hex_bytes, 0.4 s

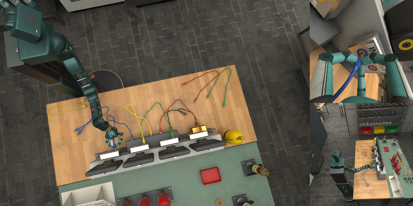R -298 1323 -147, 13 41 -90, -81 -48 -33, 13, tips 0 -19 135, 8 4 133, -14 8 136. Base. Camera 1482, 0 99 14, 100 0 0

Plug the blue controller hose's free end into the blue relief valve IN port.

7FE7F580080A8087FAFFF80084C7B879C7CE7B886D7CD780800800800
